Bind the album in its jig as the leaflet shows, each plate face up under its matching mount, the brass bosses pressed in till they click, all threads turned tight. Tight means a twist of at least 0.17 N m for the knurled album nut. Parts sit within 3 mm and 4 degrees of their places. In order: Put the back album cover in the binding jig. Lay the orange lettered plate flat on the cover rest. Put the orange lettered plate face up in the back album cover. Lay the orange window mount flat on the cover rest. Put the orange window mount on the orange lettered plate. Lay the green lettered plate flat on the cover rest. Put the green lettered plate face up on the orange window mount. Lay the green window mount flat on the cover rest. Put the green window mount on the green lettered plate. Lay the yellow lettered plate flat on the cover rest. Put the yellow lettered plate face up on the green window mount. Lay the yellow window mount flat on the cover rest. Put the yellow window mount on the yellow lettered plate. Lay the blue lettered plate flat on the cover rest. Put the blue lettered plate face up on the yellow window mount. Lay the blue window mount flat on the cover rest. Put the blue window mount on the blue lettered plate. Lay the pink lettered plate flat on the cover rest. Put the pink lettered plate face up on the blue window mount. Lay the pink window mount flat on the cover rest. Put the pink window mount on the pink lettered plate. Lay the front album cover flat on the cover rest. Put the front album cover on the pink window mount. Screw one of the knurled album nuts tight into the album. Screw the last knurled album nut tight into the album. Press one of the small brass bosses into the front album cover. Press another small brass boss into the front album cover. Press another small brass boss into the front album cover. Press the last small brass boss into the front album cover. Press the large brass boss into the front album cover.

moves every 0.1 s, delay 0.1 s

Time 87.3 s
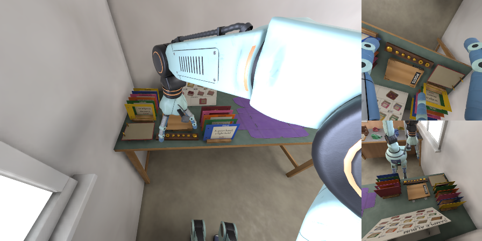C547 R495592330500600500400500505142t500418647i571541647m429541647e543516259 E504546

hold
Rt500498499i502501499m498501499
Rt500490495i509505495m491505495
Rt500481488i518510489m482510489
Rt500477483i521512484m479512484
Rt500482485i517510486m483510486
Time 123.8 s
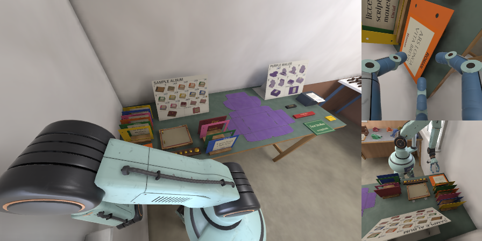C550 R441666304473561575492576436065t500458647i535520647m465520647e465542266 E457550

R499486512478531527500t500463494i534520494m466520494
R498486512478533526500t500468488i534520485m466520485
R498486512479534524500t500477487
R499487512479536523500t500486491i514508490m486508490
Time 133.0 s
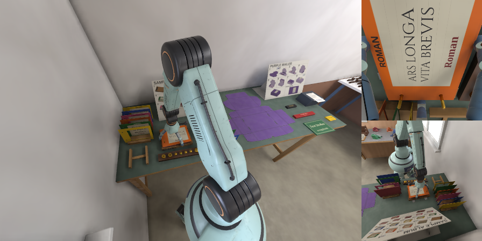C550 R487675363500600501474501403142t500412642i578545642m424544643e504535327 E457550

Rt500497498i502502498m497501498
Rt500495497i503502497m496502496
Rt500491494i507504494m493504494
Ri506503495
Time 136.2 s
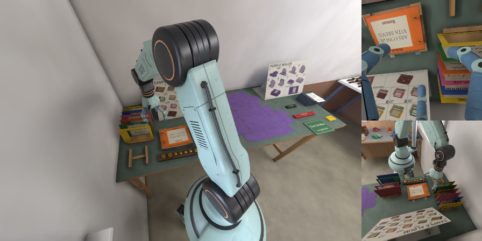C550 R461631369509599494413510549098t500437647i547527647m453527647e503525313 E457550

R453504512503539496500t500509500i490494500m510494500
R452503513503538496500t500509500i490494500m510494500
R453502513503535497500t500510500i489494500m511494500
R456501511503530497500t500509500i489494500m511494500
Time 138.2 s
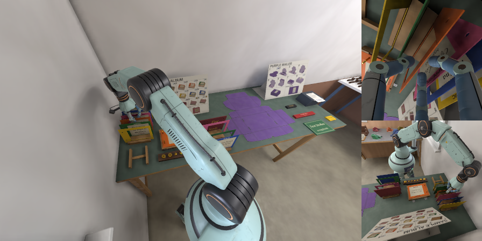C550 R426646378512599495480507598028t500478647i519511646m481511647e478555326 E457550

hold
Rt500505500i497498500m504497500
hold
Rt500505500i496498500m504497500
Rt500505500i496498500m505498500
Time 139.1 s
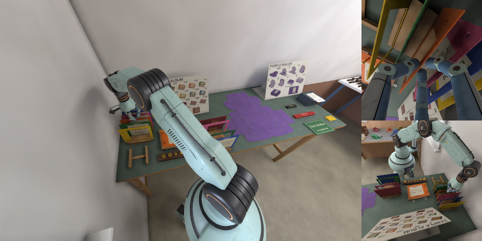C550 R426646378512599495480507598009t500488647i512507646m490506647e478555326 E457550

Rt500501500i496498500m505497500
Ri496497500m503498499
Rt500499499i496497500m500499499
Ri496497500
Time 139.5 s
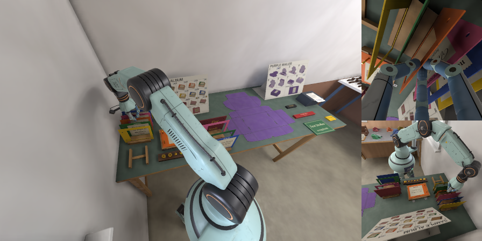C550 R426646378512599495480507598004t500489647i508505647m493505647e478555326 E457550

Rt500501499m501499499
Rt500507497i494496496m508495496
Rt500512495i488493492m514492492
Rt500514493i485491488m517490489
R500498500
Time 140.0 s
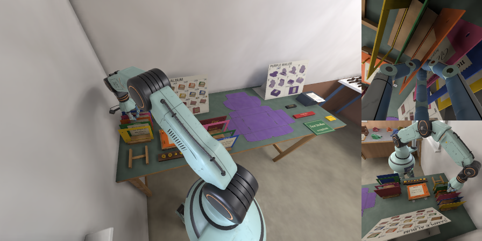C550 R426646378512599495480507598000t500490646i506503646m494503646e478555326 E457550

R500489500t500513493i485491489
R500477500m516491489
R500463501
R500453501
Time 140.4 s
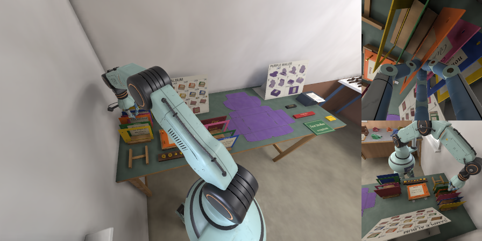C550 R426636378512599495480507598000t500490646i506503646m495503646e480552324 E457550

R500447501
R500443500
R501442497500498500500
R501446490501494501500
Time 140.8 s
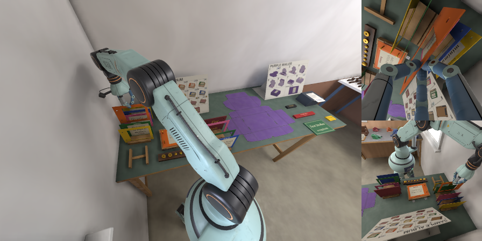C550 R426615378511599495480507598000t500490646i506503646m495503646e482548322 E457550

R503460473504482502500
R506475456506468503500
R508485450508460503500
R508490452510457502500
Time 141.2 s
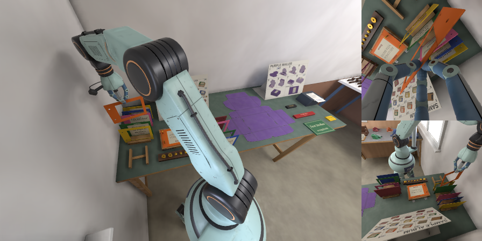C550 R428599362506599509440497580000t500490646i506503646m495503646e493526305 E457550

R507492455511457500500
R507493456511457497500
R507496456513457495500
R506499458514458493500
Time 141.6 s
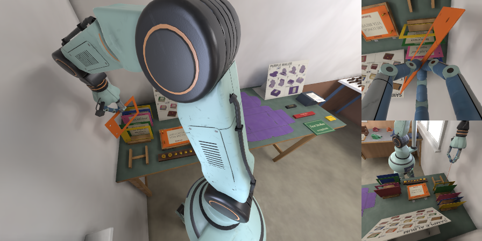C550 R431597345498597526406489532000t500490646i506503646m495503646e505516291 E457550

R506505462515458490500
R505512468515459488500
R504521474516461487500
R503529479517463486500
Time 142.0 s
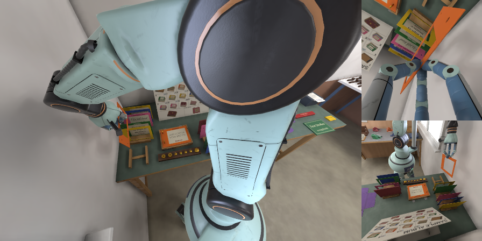C550 R434600330489589545405504468000t500490646i506503646m495503646e516510281 E457550

R502537483518464483500
R502544486520464481500
R501546489520465480500
R502549490521466478500
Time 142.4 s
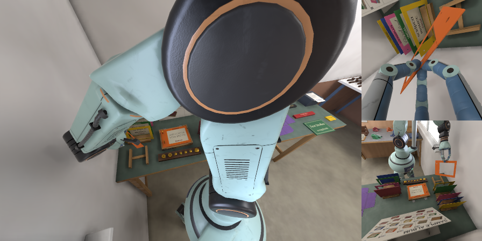C550 R435617323481577561442541430000t500490646i506503646m495503646e513511279 E457550

R501549491522469477500
R501549491523470476500
R501549491521474477500
R501548492518479480500
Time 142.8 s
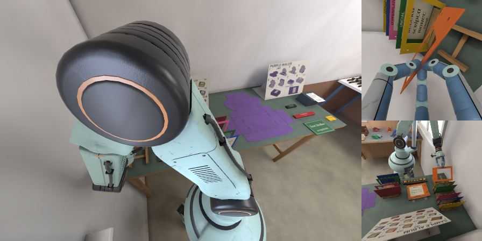C550 R435641319473560575503579439000t500490646i506503646m495503646e485524277 E457550

R501539496511488488500
R501529498505494494500
R500515500502498498500
hold
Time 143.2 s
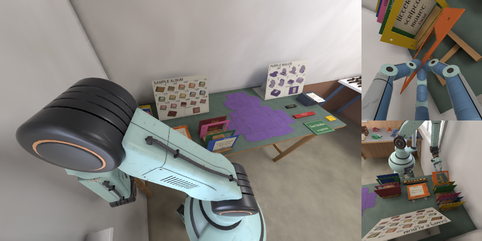C550 R435654318471554579520584449000t500490646i506503646m495503646e471535275 E457550

hold
hold
R502506496t500512494i487492491m514491491
R504512492500500501500t500510495i489493492m512493492
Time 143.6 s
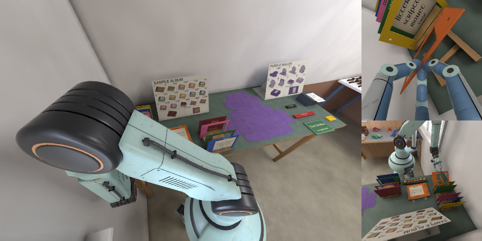C550 R435654318471554579519584449000t500490646i506503646m495503646e471535275 E457550

R504514490t500508496i490494494m511493494
R504515490i491495494m510494494
R503516491t500507497i492495495m509494495
R503517492i492495495m508495495
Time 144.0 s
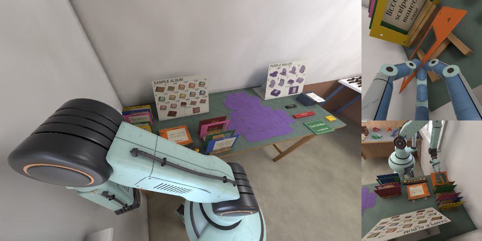C550 R437661314470554579519584449000t500490646i506504646m495504646e466540272 E457550

R503518493t500506497i493496495
R502518494i493496496
R501519495499500500500
R501519497m507495496
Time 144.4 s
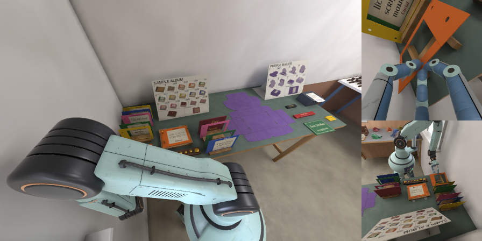C550 R438670310470554579519584449001t500490646i507505647m495504647e459550268 E457550

R501517498i493495496
R501515498t500505498
R501509499
R500503499
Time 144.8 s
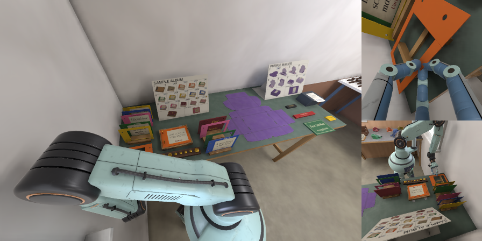C550 R439676310470554579519584449001t500490646i507506647m494505647e456555267 E457550

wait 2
Ri494495496
Rt500501499i497497497m503496497
Rt500495500i505501499m495501499
Rt500491500i509504499m489504499
Rt500491501i510504500m489504500
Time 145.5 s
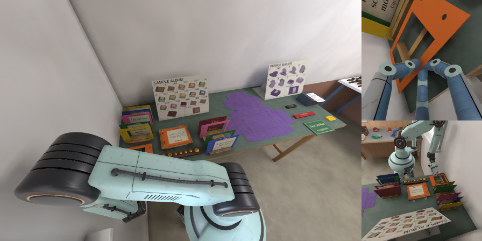C550 R439676309470555578519584449009t500486646i510507646m491506646e456555267 E457550

Rm491504501
Rm496502500
Ri501500500m499501500
hold
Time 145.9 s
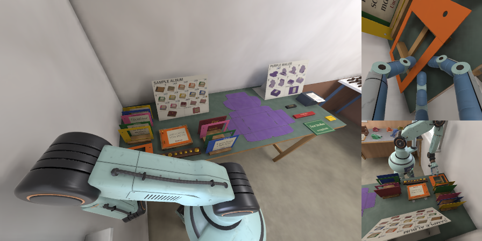C550 R439676310470555578519584449024t500480647i517510647m483510646e456555267 E457550

R502502494
R505502487
R506494484
R505486485
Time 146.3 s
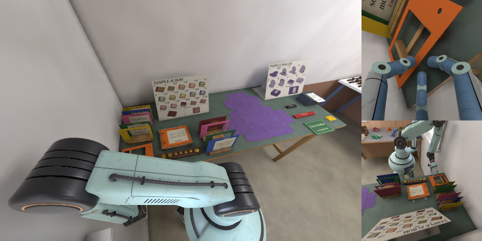C550 R441675305470555578519584449024t500480647i517510646m483510646e456555263 E457550

R503482490
R502482495
R501488499
R500496500
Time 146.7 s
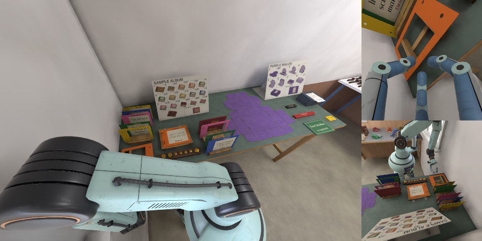C550 R442669302470555578519584449024t500480647i517510646m483510646e460549261 E457550

hold
hold
R499495502495506507500t500494499i505503500m495503500
R499489505489513515500t500483499i515509500m485509500
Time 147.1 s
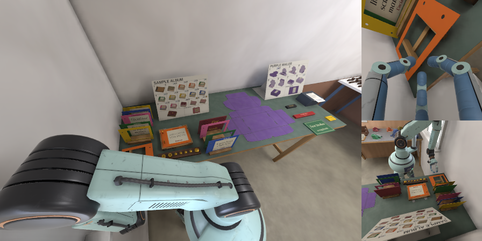C550 R441667303471556578513583445026t500479647i518510646m482511646e462546262 E457550

R499484509483519522500t500472500i525515500m475514500
R499480512479525527500t500465500i531518500m469518500
R499477512478529528500t500463500i534520500m466519500
R498477511477532527500t500466499i534519498m466519498
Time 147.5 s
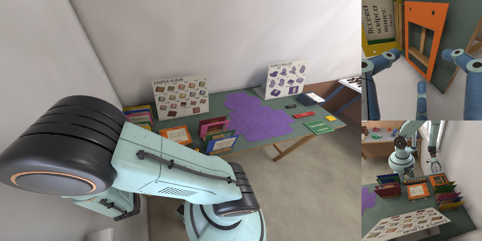C550 R441661306473566570470564429088t500446647i545526647m455526647e470536269 E457550

R498477512478533525500t500464490i534520489m466519489
R498478512479534524500t500468484i529517484m471517484
R499480512479535523500t500478487i519511487m481511487
R499482512479537522500
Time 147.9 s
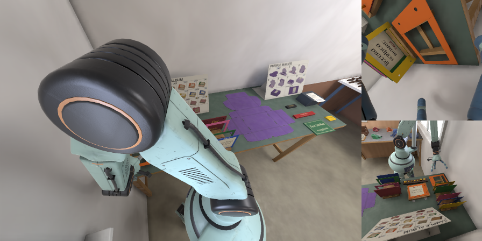C550 R440650311479580556414513450142t500401635i586550635m414550635e489521279 E457550

R498488512480538519500
R498494512481539517500t500499498
R498501512482540516500
R498507512483541514500t500500499
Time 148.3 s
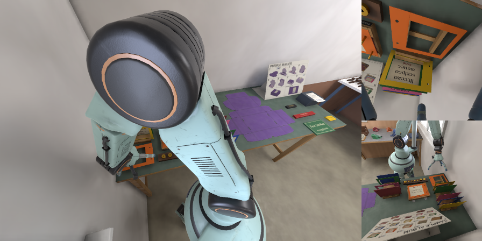C550 R440647316484589542402482502142t500396632i590552633m411551633e495518283 E457550

R499513512483541511500
R499518512483542510500
R499520512485543509500
R499521512485545507500
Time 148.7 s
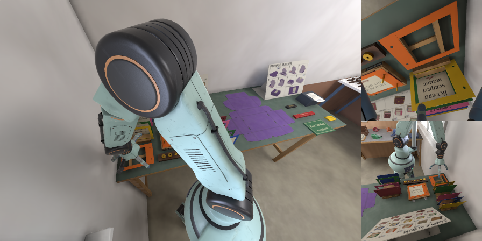C550 R439654320491596526428475565142t500396631i590552633m410551633e492521289 E457550

R499521512486544505500
R498521511487544503500
R499522511487544501500
R499524510488541499500
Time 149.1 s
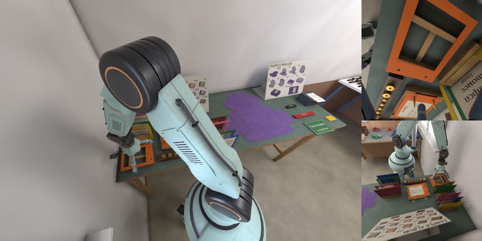C550 R438665326498600506499494600142t500396631i590552633m410551633e484531301 E457550

R499524506493525499500
R500523503497511500500
R500514501
R500505500
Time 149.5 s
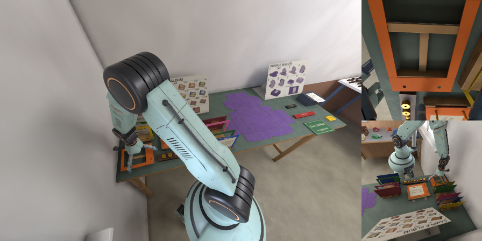C550 R438674327500600499524501597142t500396631i590552633m410551633e479538306 E457550

R500500500501500500500
hold
hold
R500506500t500506505i494497504m506497504
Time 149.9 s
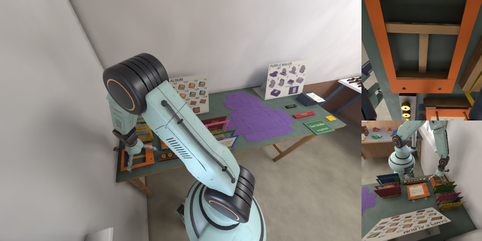C550 R438674328500600500524500597142t500396631i590552633m410551633e479538306 E457550

R500511500t500512509i489494508m511494508
R500511500t500512509i489494508m511494508
R500508500t500511508i489494508m511494508
Rt500510506i491494507m509495507
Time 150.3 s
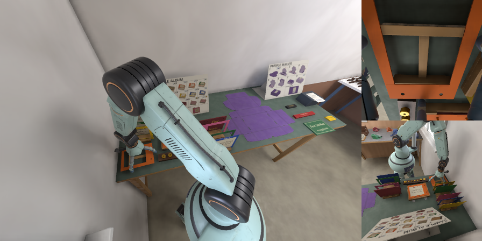C550 R438678328500600500524500597142t500409641i579546641m421545641e477541307 E457550

Rt500502502i500499501m500500501
Rt500500499i497498501m502498501
R500501500t500500499m503498501
Rt500505502i492495504m507496503
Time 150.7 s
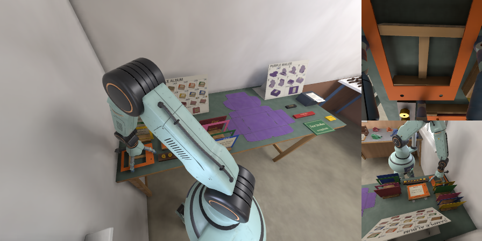C550 R438678328500600500524500597142t500410641i577545642m423544643e477541307 E457550

Rt500506503i494496504
R500501500499500500500
R500501500
Rm505498502
R500499500
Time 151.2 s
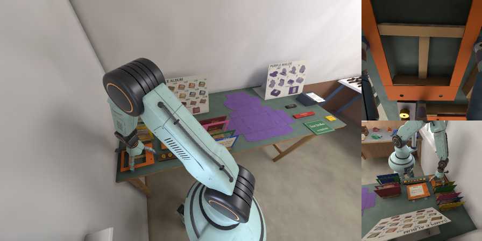C550 R438678328500600500524500597142t500411642i577545643m424544643e477541308 E457550

R500489500500499500500
R502478499500495500500
R508471497500481499500
R514469496500467500500m502498502
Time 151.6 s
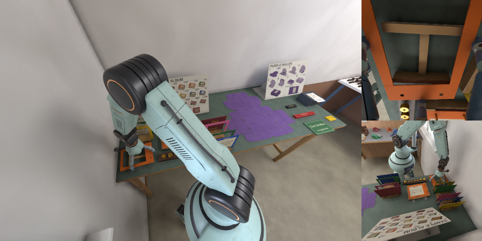C550 R439673327500600500520500598142t500411642i576545643m426544643e479537306 E457550

R517471495500459500500
R518473495500456500500i496495502
R519474495499455499500
R519474495499455499500
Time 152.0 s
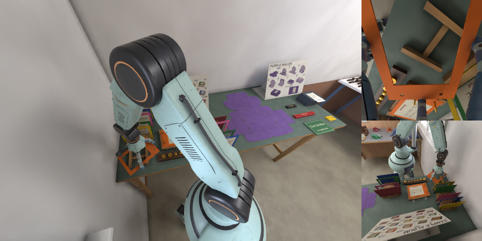C550 R447659325499600500455499589142t500411642i576545643m425544644e492525300 E457550

R520477497500456499500
R524479501500455499500
R528482506500454500500
R532486510500454500500
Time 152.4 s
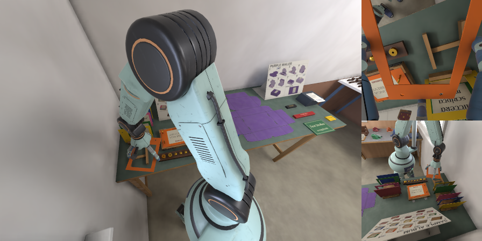C550 R455650325500600500413500549142t500411642i576544643m425544644e500519297 E457550

R535490514500456499500
R538493519500456499500
R542497524500455499500
R544500527500455499500
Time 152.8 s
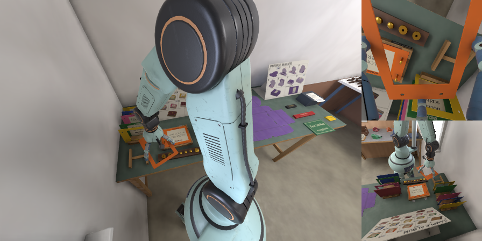C550 R470645331499600500402499482142t500411642i576544643m425544644e511515295 E457550

R543505531500456500500t500506503m501498501
R543511534501456500500
R536520538501461499500
R528528539501467499500
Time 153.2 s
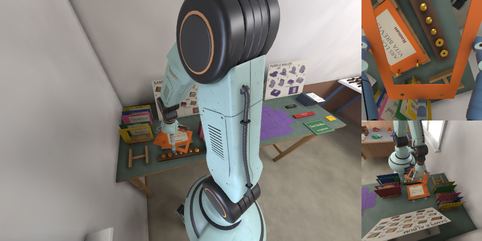C550 R491648346498600500441499419142t500411643i576545643m424544644e516516304 E457550

R517535539501475499500
R508537534501483499500
R503532526501489499500
R500522518501494500500
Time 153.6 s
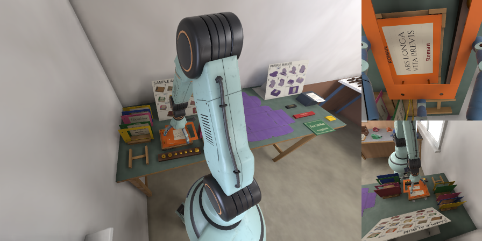C550 R497663362499600499472499404142t500411643i576545643m424544644e513527321 E457550

R499512509
R500504502i495494503m502498501
hold
hold
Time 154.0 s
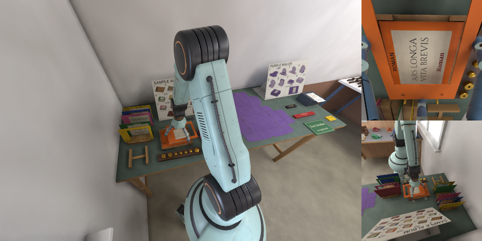C550 R497667365499600500475499403142t500411643i576545643m424544644e512530325 E457550

R493500499
R486499497501501500500
R482499496
R481499496500501500500
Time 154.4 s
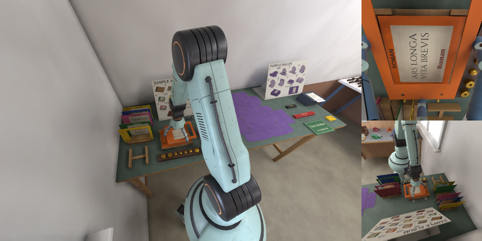C550 R493667364499600501474501403142t500411643i576545643m425544644e509529323 E457550

R483500496
R487501497500501500500
R493501498
hold
